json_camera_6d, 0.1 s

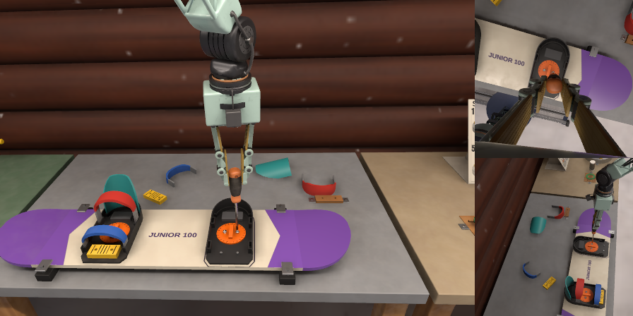R -6 42 849, 3 83 56, 100 -8 6, 32. Camera 717, -3 -86 -51
{"arm": {"position": [-0.006, 0.042, 0.849], "rotation": [-0.090, -0.555, 0.827, 0.995, -0.079, 0.055], "gripper": 0.032}}

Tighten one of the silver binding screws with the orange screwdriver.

{"arm": {"position": [-0.005, 0.042, 0.849], "rotation": [-0.417, -0.502, 0.758, 0.909, -0.244, 0.339], "gripper": 0.017}}
